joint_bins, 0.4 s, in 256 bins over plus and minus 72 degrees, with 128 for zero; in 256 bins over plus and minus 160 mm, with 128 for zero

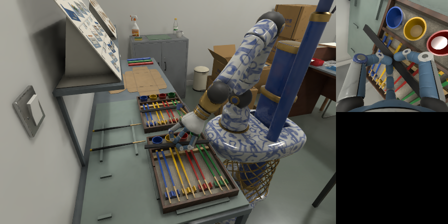R joints -120 10 -87 131 -30 22 -114, 447 186 80, 58 -2 -81, -81 8 -58, 11, tips 0 -8 129, 15 4 133, -15 2 133. Torso joints 417. Base. Camera 608 693 569, -21 -81 -54, -97 25 0

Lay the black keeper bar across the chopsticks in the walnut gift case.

142 137 151 129 133 117 124 0 128 128 128 128 128 128 128 128 128 128 128 128 128
